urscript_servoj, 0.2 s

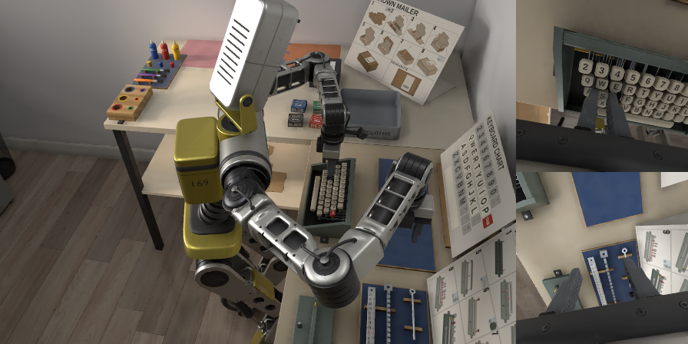R joints 115 63 -100 111 -74 98 -25, 392 -276 181, 0 0 -100, 96 -27 0, 60. L joints 83 34 -85 128 86 -95 -102, 307 84 66, 0 0 -100, -27 -96 0, 14. Torso joints 377. Base. Camera 73 -932 1051, 1 73 -69, 99 -7 -7
servoj([2.0150, 1.0929, -1.7435, 1.9442, -1.2999, 1.7072, -0.4431]) # right
rq_move(117) # right
servoj([1.4473, 0.5953, -1.4783, 2.2425, 1.5020, -1.6511, -1.7757]) # left
rq_move(223) # left
set_torso([0.377])
set_base([0.000, 0.000, 0.0000])

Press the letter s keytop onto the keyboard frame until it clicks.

servoj([1.4408, 0.5970, -1.4841, 2.2505, 1.4924, -1.6479, -1.7685]) # left
rq_move(255) # left
set_base([0.000, 0.000, 0.0002])
